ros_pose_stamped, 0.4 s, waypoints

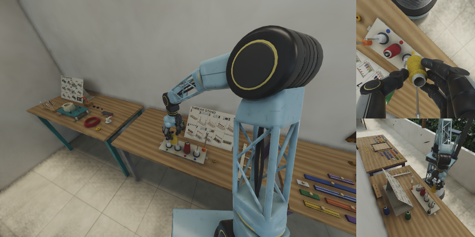R 588 258 225, 0 0 -100, -33 95 0, 37, tips 0 -27 175, 30 19 176, 0 34 179, -30 20 177. Base. Camera 26 206 827, 77 3 -64, 3 -100 0
pose: {position: {x: 0.5878, y: 0.2583, z: 0.2246}, orientation: {x: -0.165, y: 0.986, z: 0.000, w: 0.001}}
gripper: {position: 0.0369}
thumb: {thumb_x: 0.0000, thumb_y: -0.0267, thumb_z: 0.1753}
index: {index_x: 0.0303, index_y: 0.0193, index_z: 0.1765}
middle: {middle_x: 0.0000, middle_y: 0.0335, middle_z: 0.1794}
ring: {ring_x: -0.0303, ring_y: 0.0204, ring_z: 0.1765}
base: {forward: 0.0000, left: 0.0000, turn_left: 0.000}

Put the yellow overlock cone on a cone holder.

pose: {position: {x: 0.6308, y: 0.2311, z: 0.2277}, orientation: {x: -0.273, y: 0.962, z: 0.002, w: 0.003}}
gripper: {position: 0.0213}
thumb: {thumb_x: 0.0000, thumb_y: -0.0219, thumb_z: 0.1740}
index: {index_x: 0.0303, index_y: 0.0215, index_z: 0.1771}
middle: {middle_x: 0.0000, middle_y: 0.0185, middle_z: 0.1754}
ring: {ring_x: -0.0303, ring_y: 0.0225, ring_z: 0.1771}
base: {forward: -0.0003, left: 0.0000, turn_left: 0.001}
